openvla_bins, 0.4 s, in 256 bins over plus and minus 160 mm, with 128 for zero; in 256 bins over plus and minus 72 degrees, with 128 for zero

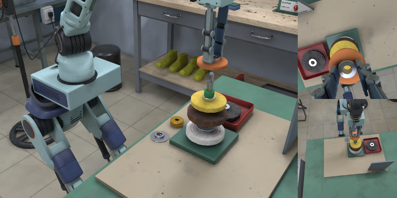R 158 -118 806, 1 85 52, -63 41 -66, 35. Base. Camera 630, 0 -85 -53

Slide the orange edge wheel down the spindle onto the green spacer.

131 139 144 128 128 128 0 128 128 128
